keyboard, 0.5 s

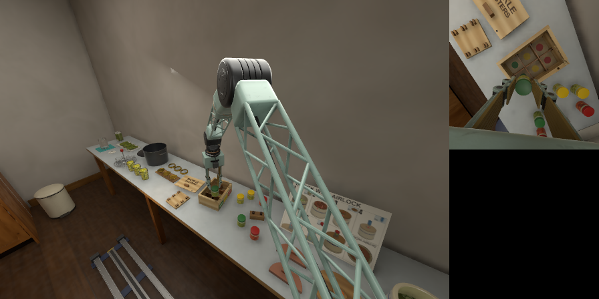R -69 660 787, 0 100 0, 94 0 34, 48. Base. Head 0 27. Camera 830, 0 45 89, 100 0 0

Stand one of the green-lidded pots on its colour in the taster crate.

> a1 f35 x9
